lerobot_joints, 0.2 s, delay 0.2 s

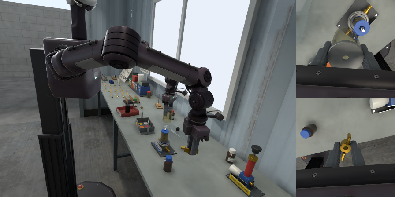R joints 112 38 -131 74 -69 23 -66, 580 -325 243, 0 0 -100, 19 -98 0, 20. L joints 103 13 -113 76 -73 17 119, 546 56 231, 0 0 -100, -57 -82 0, 57. Torso joints 828. Base. Camera 360 -848 626, 6 94 -32, 100 -4 7
{"right_j1.pos": 112.3, "right_j2.pos": 38.2, "right_j3.pos": -130.7, "right_j4.pos": 74.4, "right_j5.pos": -68.6, "right_j6.pos": 23.2, "right_j7.pos": -66.5, "right_grip.pos": 18, "left_j1.pos": 103.1, "left_j2.pos": 12.6, "left_j3.pos": -113.4, "left_j4.pos": 76.5, "left_j5.pos": -72.9, "left_j6.pos": 17.0, "left_j7.pos": 118.9, "left_grip.pos": 52, "t1.pos": 828.5, "forward.pos": 0.0, "left.pos": 0.0, "turn_left.pos": 0.0}

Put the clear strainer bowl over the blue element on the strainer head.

{"right_j1.pos": 112.4, "right_j2.pos": 38.1, "right_j3.pos": -130.6, "right_j4.pos": 74.5, "right_j5.pos": -68.6, "right_j6.pos": 23.2, "right_j7.pos": -66.3, "right_grip.pos": 1, "left_j1.pos": 104.1, "left_j2.pos": 5.9, "left_j3.pos": -114.8, "left_j4.pos": 75.2, "left_j5.pos": -70.7, "left_j6.pos": 19.3, "left_j7.pos": 124.7, "left_grip.pos": 42, "t1.pos": 828.7, "forward.pos": 0.0, "left.pos": -0.1, "turn_left.pos": 0.0}
